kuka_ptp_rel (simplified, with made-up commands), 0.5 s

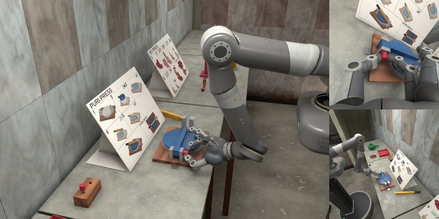R joints -16 72 -2 135 61 -109 108, 534 -5 57, 89 -22 -40, 0 -88 48, 11, tips 0 -18 174, 30 94 176, 0 17 177, -30 94 176. Torso joints 918. Base. Camera 284 984 784, 30 -84 -46, -94 -33 -1

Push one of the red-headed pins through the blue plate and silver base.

PTP_REL {A1 -0.03, A2 0.24, A3 0.00, A4 0.43, A5 0.48, A6 -0.89, A7 0.77}
GRIP(18.7)
SET_thumb({thumb_x 0.0, thumb_y -22.3, thumb_z 9.0})
SET_index({index_x 0.0, index_y 1.9, index_z -0.9})
SET_middle({middle_x 0.0, middle_y 34.2, middle_z 16.1})
SET_ring({ring_x 0.0, ring_y 1.9, ring_z -0.9})
SET_base({forward 0.4, left 0.0, turn_left 0.01})
